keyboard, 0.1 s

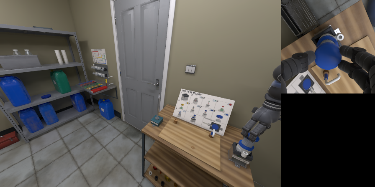R 612 428 368, -1 100 -1, -96 -1 -29, 42, tips 0 -35 175, 15 30 177, -15 30 177. Base. Camera 641, 0 42 91, 100 1 0

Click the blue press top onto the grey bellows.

> f2 x15
